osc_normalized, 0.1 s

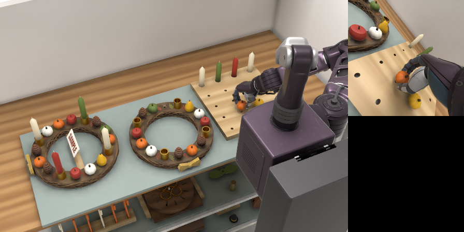R 455 -157 935, 0 0 -100, 97 26 1, 29, tips 12 18 104, 21 59 105, 5 59 105, -8 34 52, -17 33 46. Base. Camera -514 516 2074, 64 -27 -72, -40 -92 -1

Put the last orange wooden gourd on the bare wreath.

[0.019, 0.039, 0.094, 0.000, 0.000, 0.000, 0.66, -0.001, -0.009, 0.007, -0.001, 0.006, 0.001, 0.002, 0.011, 0.002, 0.000, 0.000, -0.007, -0.004, 0.003, -0.009, 0.000, 0.000, 0.000]
